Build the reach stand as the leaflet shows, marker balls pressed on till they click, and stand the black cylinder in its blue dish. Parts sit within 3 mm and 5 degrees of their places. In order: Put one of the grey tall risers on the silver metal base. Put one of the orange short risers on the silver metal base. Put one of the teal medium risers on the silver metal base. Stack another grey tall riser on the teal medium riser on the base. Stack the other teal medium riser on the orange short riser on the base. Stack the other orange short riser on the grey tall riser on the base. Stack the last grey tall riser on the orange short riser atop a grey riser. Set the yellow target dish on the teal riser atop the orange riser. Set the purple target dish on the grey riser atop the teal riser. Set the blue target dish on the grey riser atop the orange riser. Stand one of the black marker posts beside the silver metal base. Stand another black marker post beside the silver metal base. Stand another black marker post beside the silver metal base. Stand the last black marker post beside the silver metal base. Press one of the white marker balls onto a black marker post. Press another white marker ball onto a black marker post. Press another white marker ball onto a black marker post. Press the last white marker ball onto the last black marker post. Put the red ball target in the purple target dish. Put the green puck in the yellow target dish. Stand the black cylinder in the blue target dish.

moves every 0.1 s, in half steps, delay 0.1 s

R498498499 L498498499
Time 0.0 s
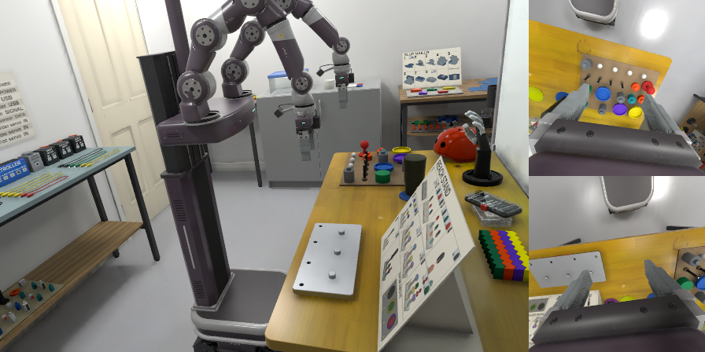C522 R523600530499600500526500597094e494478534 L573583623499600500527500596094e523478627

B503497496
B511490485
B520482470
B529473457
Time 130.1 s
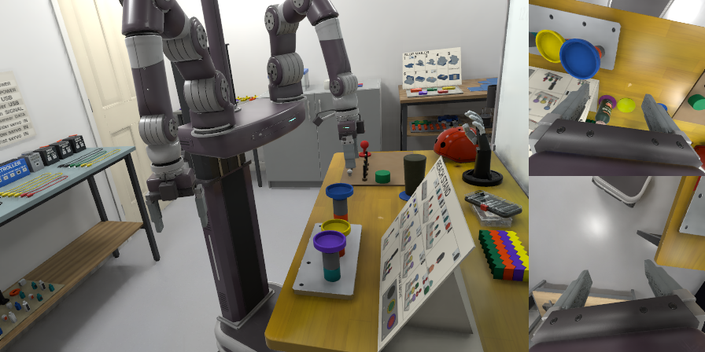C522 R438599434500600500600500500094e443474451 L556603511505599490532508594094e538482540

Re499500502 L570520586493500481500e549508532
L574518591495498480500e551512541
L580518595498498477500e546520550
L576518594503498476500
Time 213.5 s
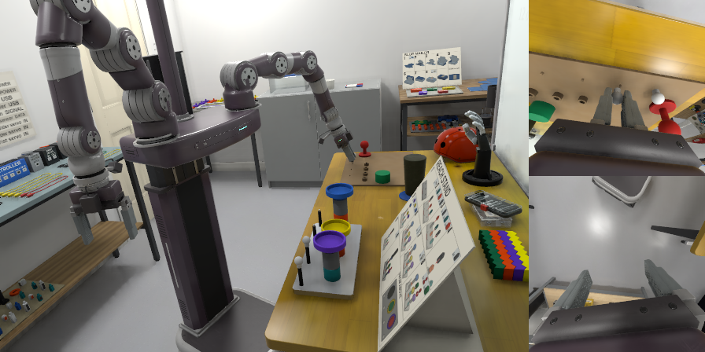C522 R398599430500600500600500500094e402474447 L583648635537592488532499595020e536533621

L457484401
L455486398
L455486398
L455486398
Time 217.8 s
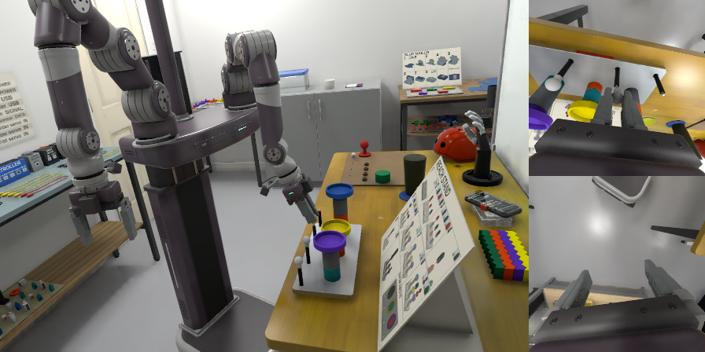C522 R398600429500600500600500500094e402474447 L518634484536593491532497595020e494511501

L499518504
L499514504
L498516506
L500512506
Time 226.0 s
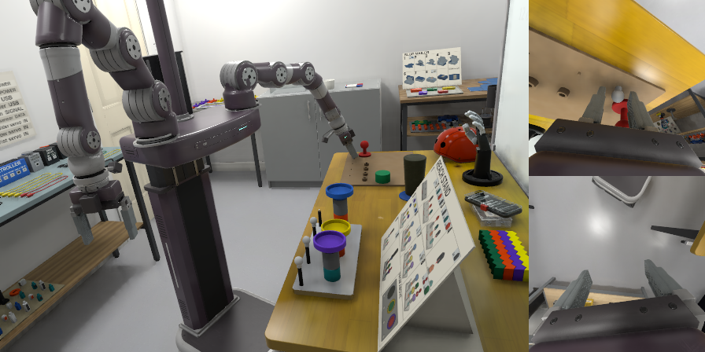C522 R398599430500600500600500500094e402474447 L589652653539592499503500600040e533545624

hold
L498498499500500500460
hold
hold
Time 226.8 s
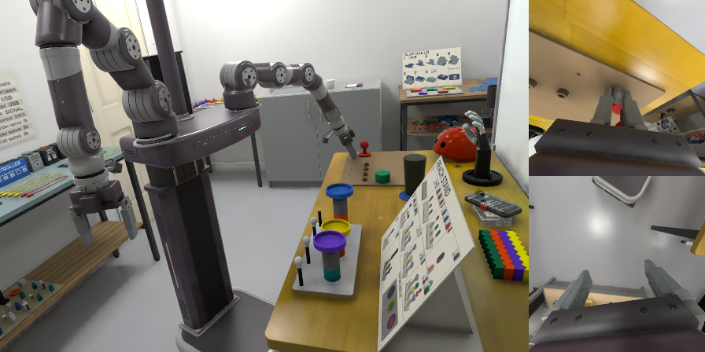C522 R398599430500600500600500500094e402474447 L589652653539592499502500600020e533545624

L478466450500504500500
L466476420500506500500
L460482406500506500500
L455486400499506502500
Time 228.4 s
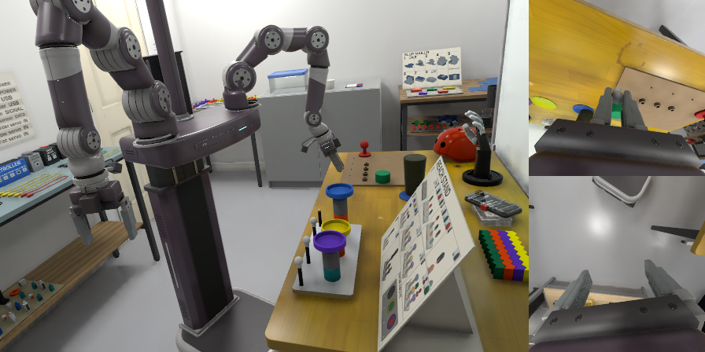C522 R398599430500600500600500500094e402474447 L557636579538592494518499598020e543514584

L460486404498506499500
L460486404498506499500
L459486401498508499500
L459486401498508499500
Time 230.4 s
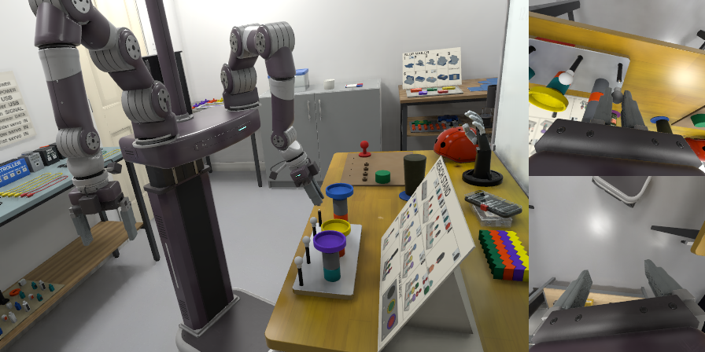C522 R398600429500600500600500500094e402474447 L526630505537592488532500595020e506507509

hold
hold
L500500506
hold
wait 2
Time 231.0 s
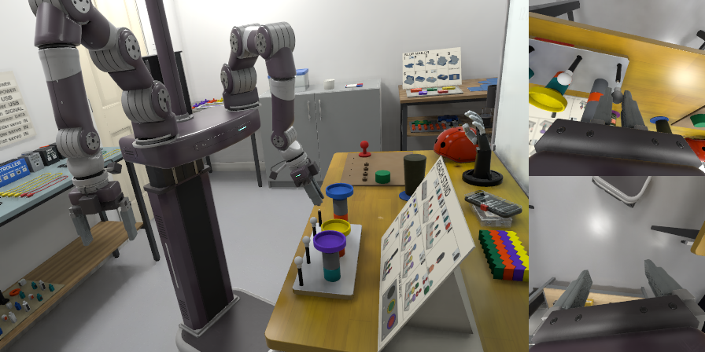C522 R398600429500600500600500500094e402474447 L526630506537592488532500595020e506508510

L499512504502500501500
L499524504506500502500
L499524502
L499518504
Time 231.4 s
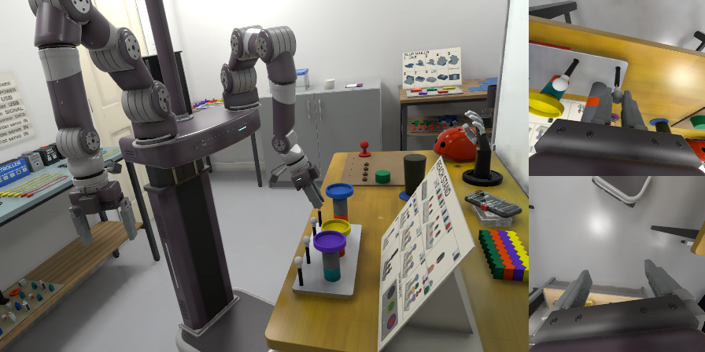C522 R398600429500600500600500500094e402474447 L526634506536593490532498595020e507510508

L499516504
L499516504
hold
hold
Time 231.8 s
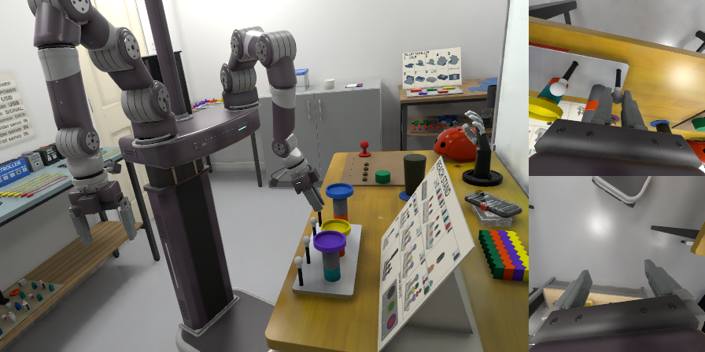C522 R397600430500600500600500500094e402474447 L526636506537592490532498595020e507513507

L503506505
L502496507
L501490504
L499484504
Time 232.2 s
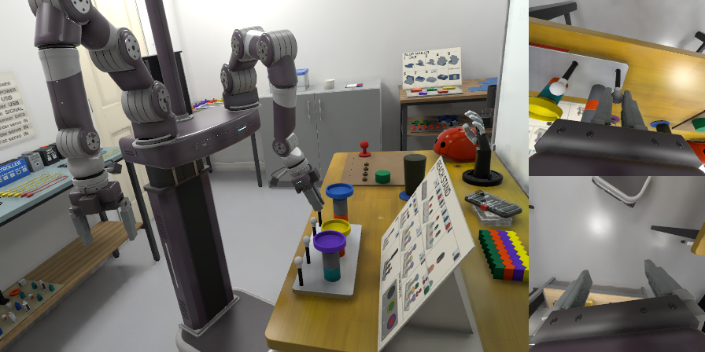C522 R398600429500600500600500500094e402474447 L526635506536593490532498595020e507513508

L498486506
hold
hold
hold
L501504504
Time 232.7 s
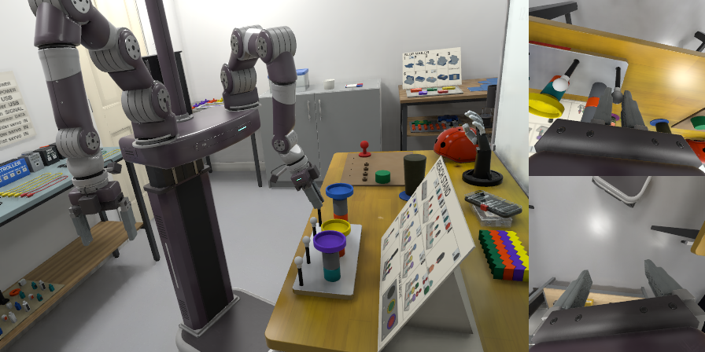C522 R398600429500600500600500500094e402474447 L526634506536593490532498595020e507510509

L501510504
L499512504
L499510504
hold
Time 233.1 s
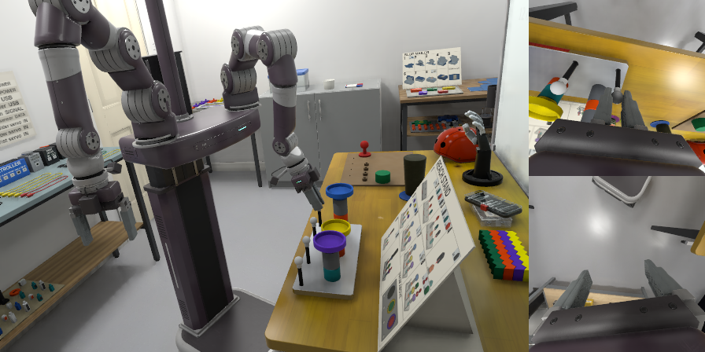C522 R398600429500600500600500500094e402474447 L526636506536593490532498595020e507512508

hold
hold
L501500504502500501520
hold
hold
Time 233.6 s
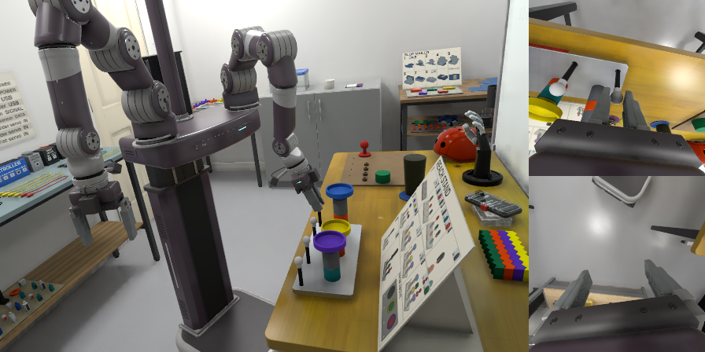C522 R398600429500600500600500500094e402474447 L526636506536593490532498595040e507513508

hold
hold
L499500502
hold
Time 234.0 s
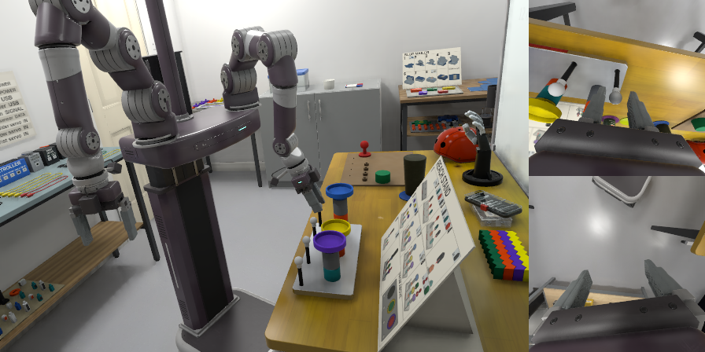C522 R398600429500600500600500500094e402474447 L526636506536593491532497595040e507513508

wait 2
L501476504500500500518
L502452509498500499500
L507436527496500501500
L515432552495502503500
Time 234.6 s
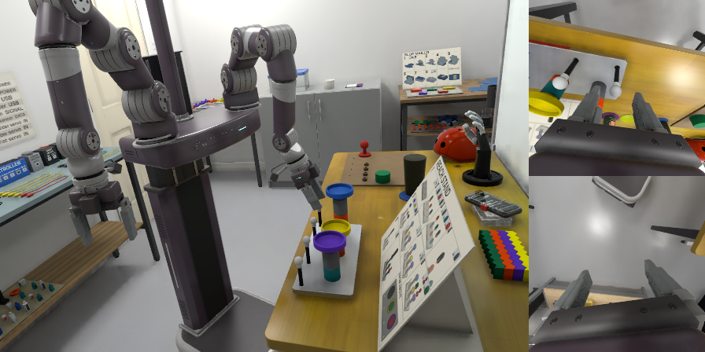C522 R398600429500600500600500500094e402474447 L526631507536593490532498595058e507508510

L524452577495502503500
L530478593496500501500
L533492600496500501500
L531500604e577508590
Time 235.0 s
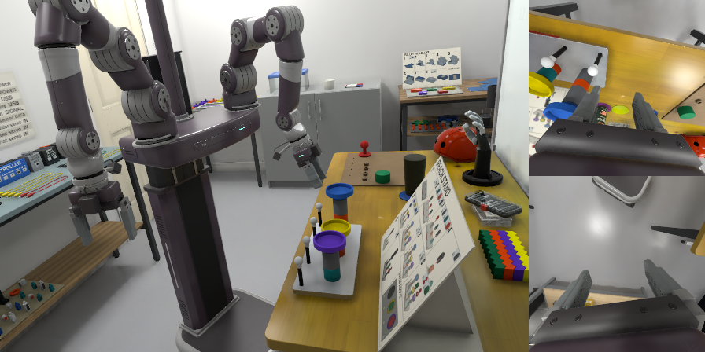C522 R398599430500600500600500500094e402474447 L531621522534593486533502594058e516498524

L531502606503498497500e570510594
L533502607507496496500e555508600
L533500607511496497500e542504603
L532500608516496496500e531500600
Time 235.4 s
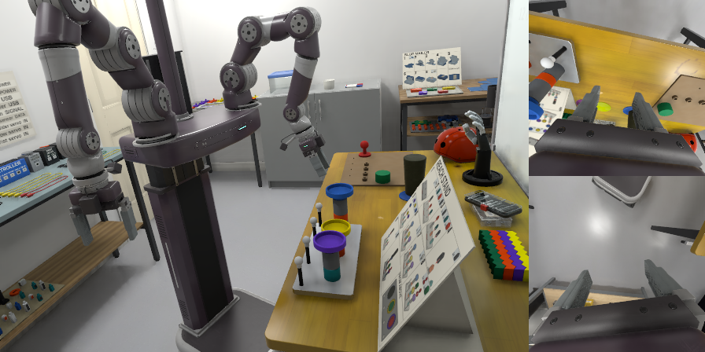C522 R398600429500600500600500500094e402474447 L538621544535593486532502595058e532499546

L532502608519496499500e520498595
Re499500502 L530502608519496505500e514492591
L528500607516496509500
L528502607516496511500
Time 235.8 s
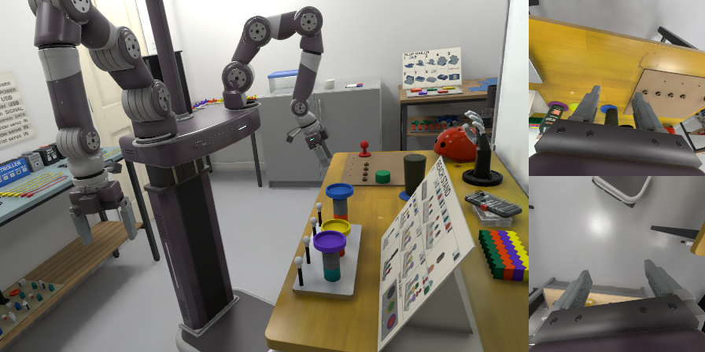C522 R398599430500600500600500500094e402474447 L544621567534594497531491595058e537498569

L528502607513498512500
L529500606511498513500
L529500606507498512500
L529500606505498514500
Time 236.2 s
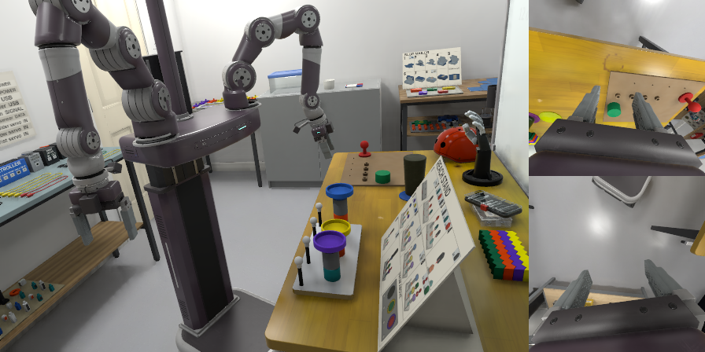C522 R398599430500600500600500500094e402474447 L551622590525597506531486594058e536496587

L528500603505498514500
L528500603503498513500
L530500602501498511500
L530500602499500510500
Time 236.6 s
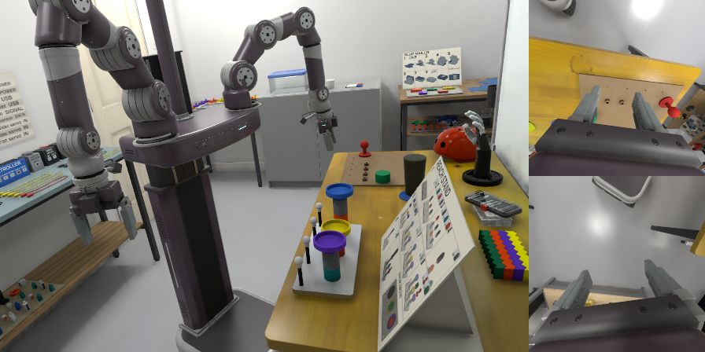C522 R398599430500600500600500500094e402474447 L557622613515599508531488594058e533498601

L527500607497500510500
L527500605495500509500
L528500601495500509500
L529502597495500509500
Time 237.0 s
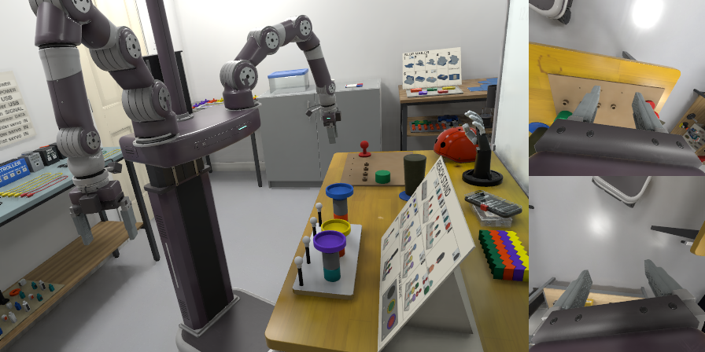C522 R398599430500600500600500500094e402474447 L563623636508600504532494595058e532504613

L526516588497500510500
L522530572498498506500
L516530548499500502500
L508524525499500502500
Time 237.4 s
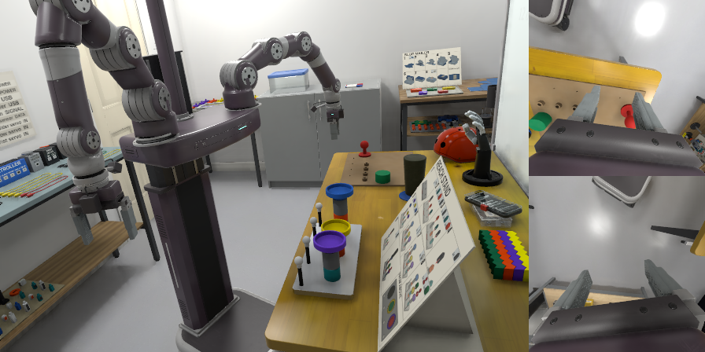C522 R398599430500600500600500500094e402474447 L569627655501600500532500595058e532519622

L504512509
L501502502
hold
hold
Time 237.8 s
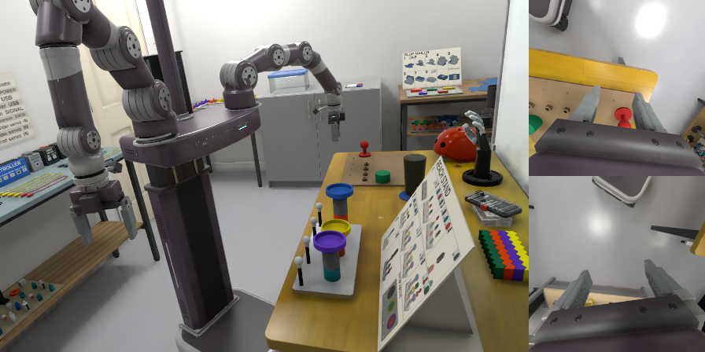C522 R398599430500600500600500500094e402474447 L570630658500600499532501595058e532526624

hold
hold
L499498498
L499498496
L499498496
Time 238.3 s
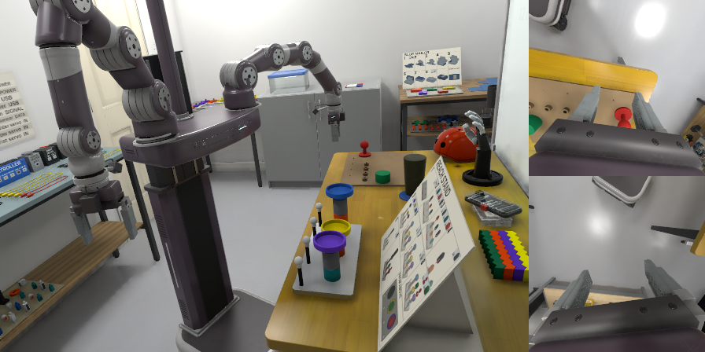C522 R398599430500600500600500500094e402474447 L570630658500600500532500595058e532525624

hold
hold
B501501500
B507506500
B518515500
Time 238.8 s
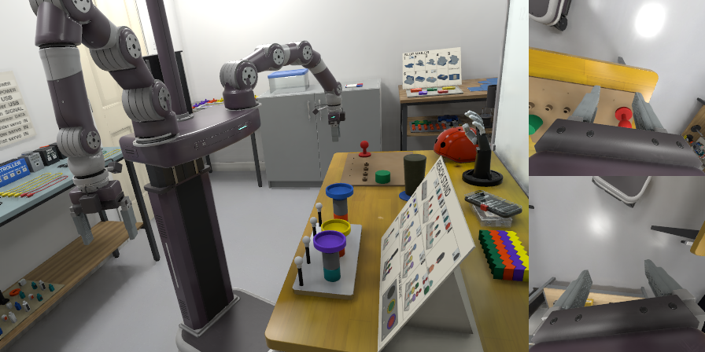C522 R398599430500600500600500500094e402474447 L570630658500600500532500595058e532525623

B529525500
B536531500
B539533500
B538532499
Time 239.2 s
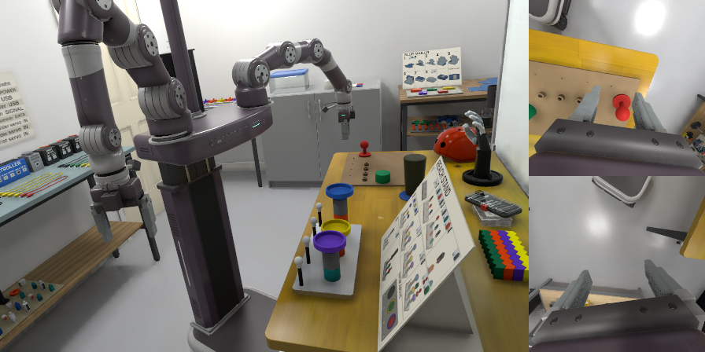C522 R413599430500600500600500500094e418474447 L585630658500600500532500595058e548525624

B531526499
B519517500
B507507500
hold
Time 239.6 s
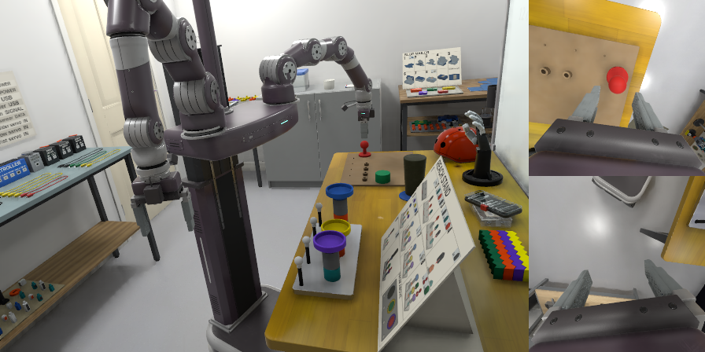C522 R432599431499600500600501500094e435474448 L604631659499600500532500595058e565525624

hold
hold
hold
hold
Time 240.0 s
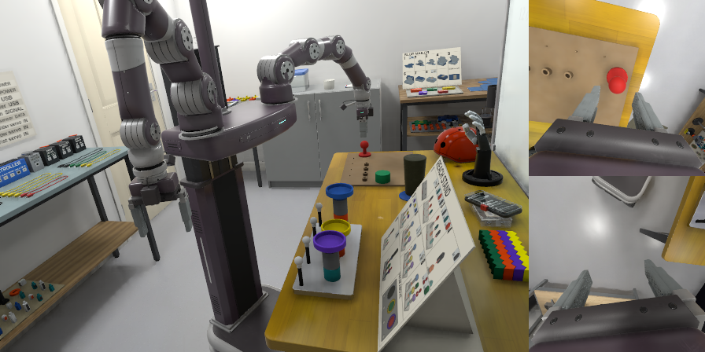C522 R430599431500600500600500500094e435474448 L602629659500600500532500595058e565525624

hold
hold
L496500499
L498518499
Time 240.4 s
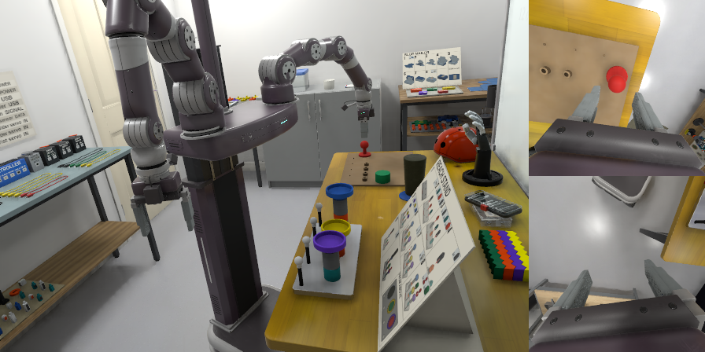C522 R431599431500600500600500500094e435474448 L603630659500600500532500595058e566525624

L500540500
L500550500
L500552500
L498542499
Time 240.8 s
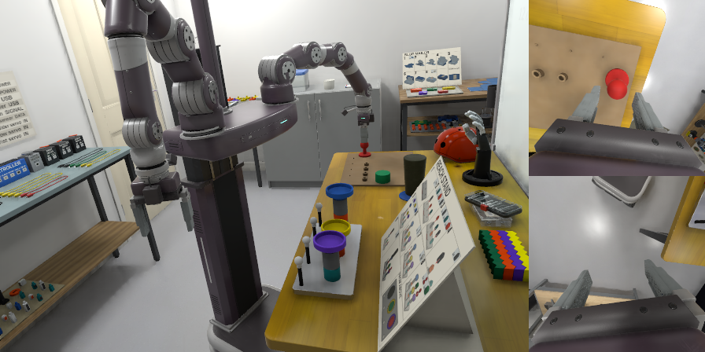C522 R431599431500600500600500500094e435474448 L603638659500600500532501595058e566533625

L498526499
L498512499
hold
hold
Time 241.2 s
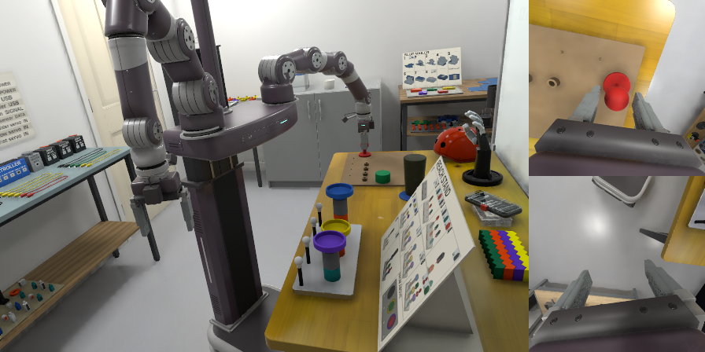C522 R431599431500600500600500500094e435474448 L603645659500600500532501595058e566540625

hold
L501498498501500498460
L501498498501500498460
L498498499500500500460
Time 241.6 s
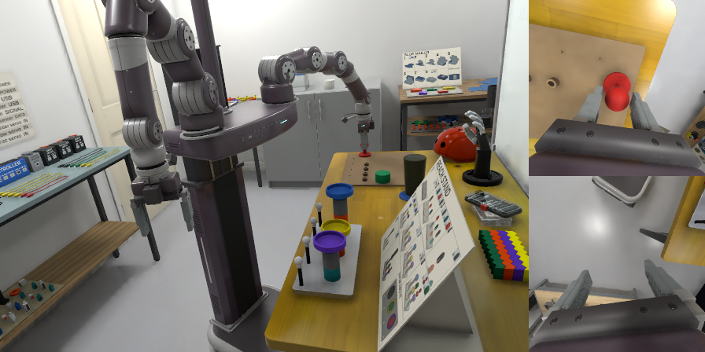C522 R431599431500600500600500500094e435474448 L603645659501600500532500595039e566539625

L498498499500500500490
L497486495500500500490
L495468488500500500490
L488458468
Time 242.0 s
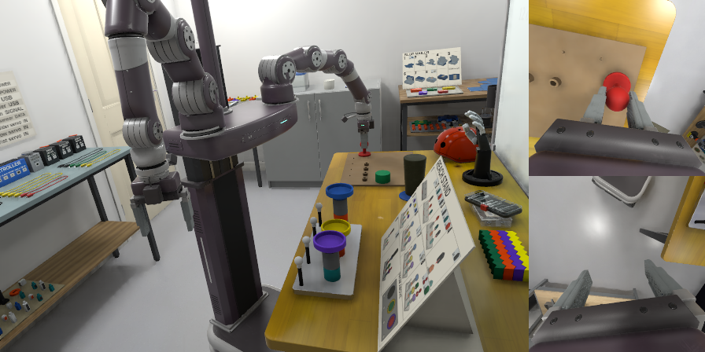C522 R431599431500600500600500500094e435474448 L603643658501600500532500595038e566538625

L475462433
L465468407
L461472400
L461472400
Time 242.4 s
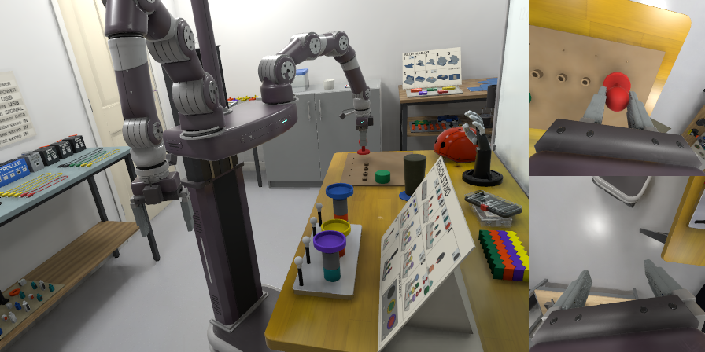C522 R431599431500600500600500500094e435474448 L597635643501600501532499595038e567521620

L461474400
L461474400
L463474401
L463474401
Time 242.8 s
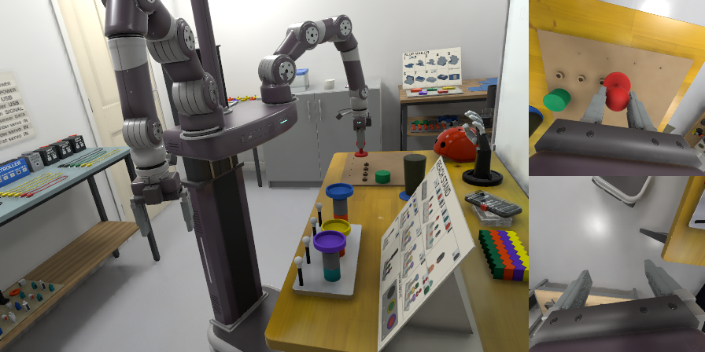C522 R431599431500600500600500500094e435474448 L589630621501600501532499595038e568507610

L461474400
L461474400
L463474401
L463474401
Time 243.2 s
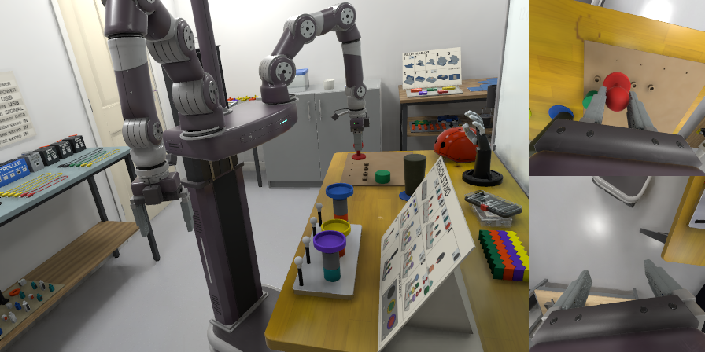C522 R431599431500600500600500500094e435474448 L581624599501600501532499595038e569498596

Re501500498 L463474401e475474416
Re501500496 L465474401e456476411
Re499500496 L466472399e449476413
L467470400e447476415
